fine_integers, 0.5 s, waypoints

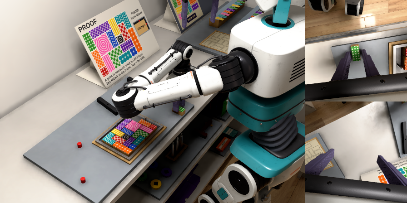R 498 -82 263, 1 1 -100, 26 97 1, 128. L 306 184 55, 0 0 -100, -27 96 0, 34. Base. Camera -518 945 992, 61 -47 -63, -61 -79 0
49800,-8225,26288,4114,31022,112,12800,30551,18418,5471,-4237,31122,-42,3357,0,0,0

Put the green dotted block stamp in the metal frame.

49800,-8231,26291,4115,31021,112,12800,30551,18440,4418,-4222,31110,-51,1257,-1,1,1
